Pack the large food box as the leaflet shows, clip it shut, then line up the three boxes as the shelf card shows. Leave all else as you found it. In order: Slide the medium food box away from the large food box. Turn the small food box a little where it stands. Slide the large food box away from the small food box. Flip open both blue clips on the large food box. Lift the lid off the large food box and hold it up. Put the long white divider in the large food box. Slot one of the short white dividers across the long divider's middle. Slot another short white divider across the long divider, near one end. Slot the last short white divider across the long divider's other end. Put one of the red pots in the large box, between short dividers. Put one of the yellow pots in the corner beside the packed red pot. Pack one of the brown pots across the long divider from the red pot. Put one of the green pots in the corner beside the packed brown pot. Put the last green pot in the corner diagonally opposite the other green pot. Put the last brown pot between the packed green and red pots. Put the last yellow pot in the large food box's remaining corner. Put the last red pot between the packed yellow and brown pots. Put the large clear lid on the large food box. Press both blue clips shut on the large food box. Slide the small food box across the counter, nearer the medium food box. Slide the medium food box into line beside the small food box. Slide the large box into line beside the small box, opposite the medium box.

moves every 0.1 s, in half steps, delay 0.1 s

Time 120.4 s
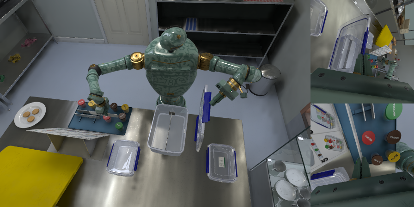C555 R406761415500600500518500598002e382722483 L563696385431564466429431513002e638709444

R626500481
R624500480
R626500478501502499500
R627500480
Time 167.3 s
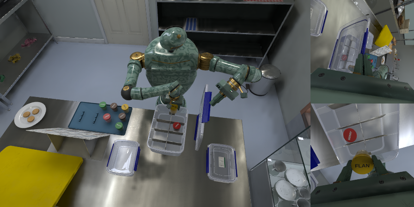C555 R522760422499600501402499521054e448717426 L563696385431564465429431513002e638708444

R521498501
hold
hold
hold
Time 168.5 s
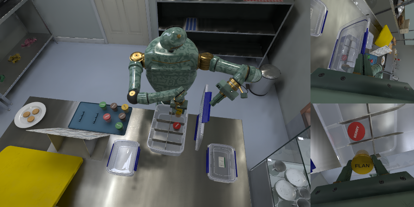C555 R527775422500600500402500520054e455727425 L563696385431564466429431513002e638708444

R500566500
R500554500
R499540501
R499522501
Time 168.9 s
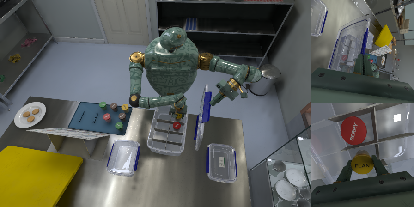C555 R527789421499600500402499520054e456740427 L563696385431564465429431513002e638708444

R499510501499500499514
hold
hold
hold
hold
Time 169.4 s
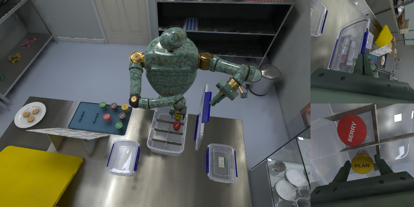C555 R527792422500600500402500520068e455743428 L563696385431564465429431514002e638708444

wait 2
R501448501
R501396501
R497378503
R492386503501502501500e494412492
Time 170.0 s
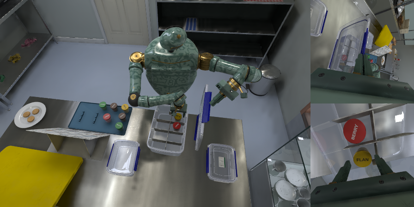C555 R527781421500600499402500520068e455733426 L563696385431564465429431514002e638708444

R467408502
R441438497500504500504
R411464496500508500500
R390486498501508501500
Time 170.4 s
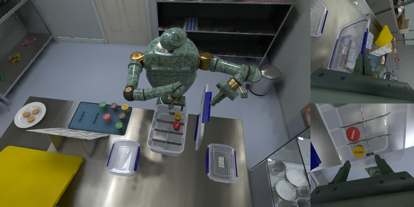C555 R520761421500600499402500522072e449718426 L563696385431564465429431514002e638709444

R381496498501508501500
R378498495501510501505e387510540
R377498496501510501500e389514550
R378500498501510501500
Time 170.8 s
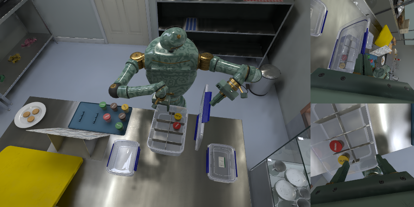C555 R495759421500600499404500529077e424718433 L563696385431564465429431514002e638708444

R377500499501510501500
R378498501501508501505
R383498505500508503500
R385500510500510503500
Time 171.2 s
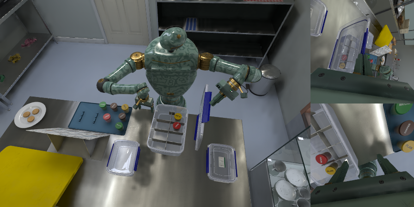C555 R468759421501600500406501535082e403720448 L563696385431564466429431514002e638708444

R386500516501510501500
R387500523500510500500
R391500533500510500500
R396498543500510503503
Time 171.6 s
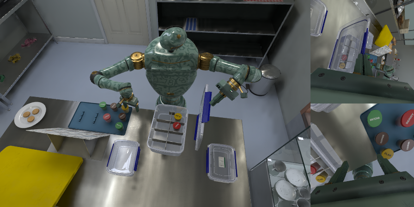C555 R443759424501600499409501542082e388721468 L563696385431564466429431514002e638708444

R406498558500508503500
R408500573501508501500
R413506580501510501500
R416516577501508501500
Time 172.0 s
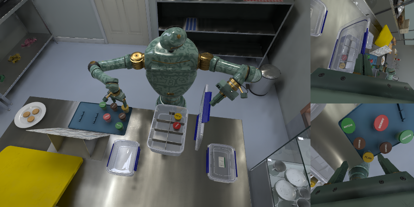C555 R422759437500600499412501548085e380720494 L563696385431564466429431514002e638708444

R420536561501506501500
R427552543
R453538521
R484512507
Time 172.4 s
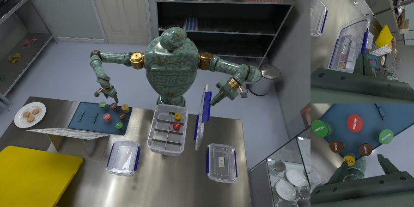C555 R405767450500600500415500552085e381718518 L563696385431564465429431514002e638708444

hold
hold
hold
hold
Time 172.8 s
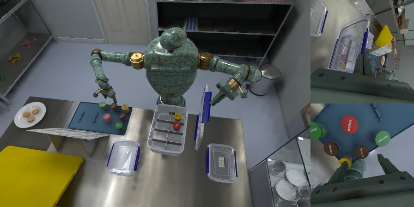C555 R403768451500600500415500552085e381717520 L563696385431564465429431514002e638708444

R503530500500522500493
R503562500500540500490
R503570500500534500500
R501566501499524499500
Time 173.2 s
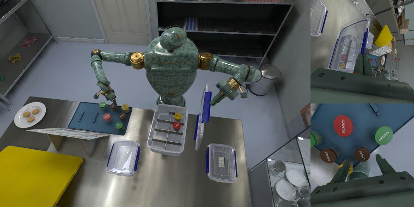C555 R403777451500600500426499567075e381717520 L563696385431564465429431514002e638708444

R501560501
R500552500499504501500
R499536501
R499516501500500500474
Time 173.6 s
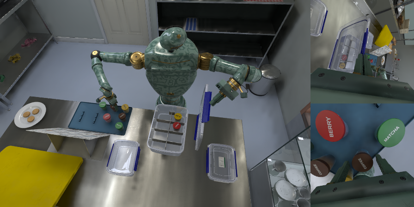C555 R404790451500600500432500573075e381718517 L563696385431564465429431514002e638708444

hold
R501500501
hold
hold
R501500501500500500492
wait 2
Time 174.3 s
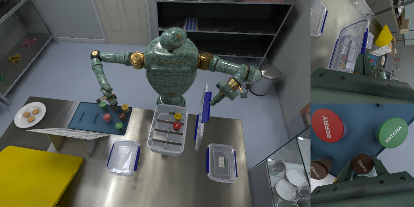C555 R403791451499600500432500573055e381718517 L563696385431564465429431514002e638708444

hold
R501446501e501500516
R501392501e503498520
R504376499
R508386491500498500500
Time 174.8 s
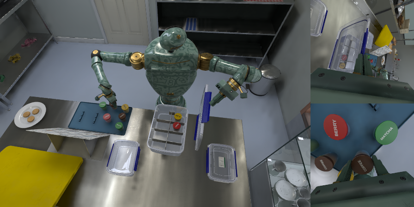C555 R404780451500600500432500573055e381718520 L563696385431564465429431513002e638708444

R525414472501494499500
R545440452501490499500
R569468433500486500500
R586488425500482500500
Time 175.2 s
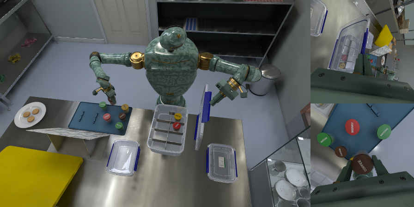C555 R409760445500600500428500570055e380718510 L563696385431564465429431513002e638708444

R597498430500480500500
R606498441499480499500
R610498451499480499500
R616500457499480499500
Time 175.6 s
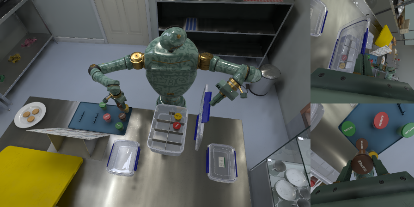C555 R430759429500600501419499559055e383723481 L563696385431564465429431513002e638708444

R617500461497480500500
R617500464499480499500
R619500465499480499500
R620500467499478499500
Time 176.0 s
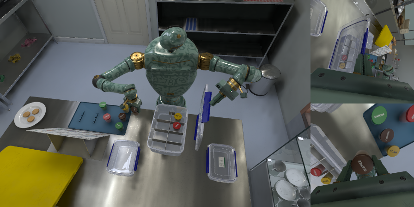C555 R455760420499600501411499545055e396723455 L563696385431564465429431513002e638708444

R621500468499478499500
R619500468499480499500
R619500468499480499500
R610500471497482497500
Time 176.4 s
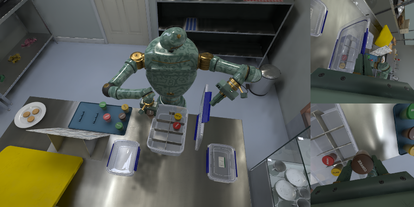C555 R482760412499600501405499530055e417723436 L563696385431564465429431513002e638708444

R569498484497488497500
R523498494
hold
hold
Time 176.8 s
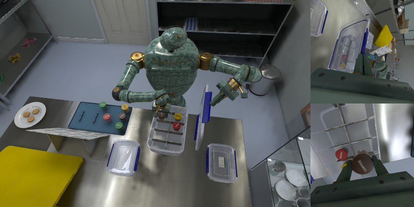C555 R498760407500600500402500521055e431723430 L563696385431564466429431514002e638708444

hold
hold
hold
hold
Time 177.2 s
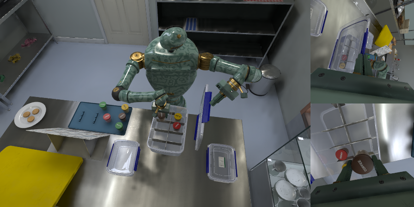C555 R498761407500600500402500521055e431723430 L563696385431564465429431514002e638708444

R500536503e501538501
R501572504e501568504
R500584506e500574508
R499578504500500500500e501568513
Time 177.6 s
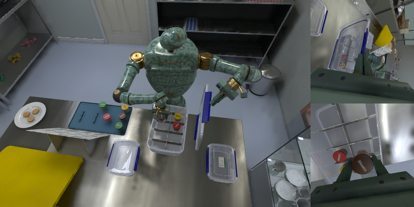C555 R498769408500600500402500521055e431731430 L563696385431564465429431513002e638709444

R500574503
R500566503
R499552501
R499540501500500500500
